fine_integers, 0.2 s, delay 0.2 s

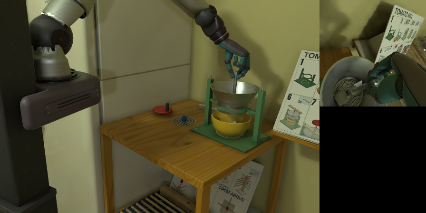R 565 -359 236, 1 -4 -100, 36 -93 4, 2, tips 15 37 124, 23 53 125, 6 55 125, -10 43 56, -22 42 51. Base. Camera -482 -649 483, 82 47 -33, 50 -86 1
56534,-35935,23550,30534,5634,33,231,1489,3673,12381,2345,5324,12496,610,5483,12496,-978,4269,5570,-2166,4155,5088,0,0,0

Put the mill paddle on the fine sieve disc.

56541,-35918,23545,30533,5640,31,1005,1498,3203,12391,2382,5785,12505,627,5945,12513,-997,4221,5596,-2129,4155,5093,-8,-13,-2
